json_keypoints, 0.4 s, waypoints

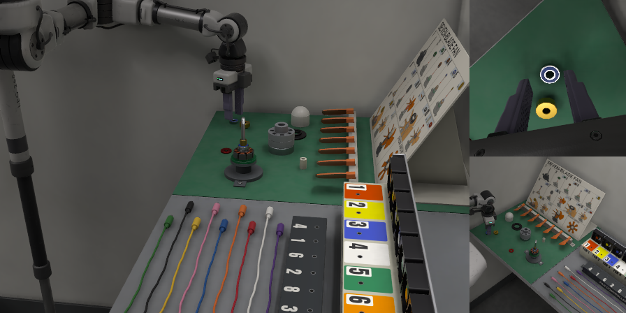R 653 316 851, 1 0 -100, 43 90 0, 37. Base. Camera 909 -1207 1437, -15 90 -42, 99 16 -1
{"arm": {"points": [652.7, 316.8, 971.2, 641.2, 290.7, 851.2, 665.4, 341.9, 851.1]}, "base": [0.0, 0.0, 0.000]}

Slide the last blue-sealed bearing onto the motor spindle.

{"arm": {"points": [651.4, 320.5, 954.1, 640.1, 294.9, 834.0, 664.3, 346.2, 834.2]}, "base": [0.1, -0.1, 0.000]}
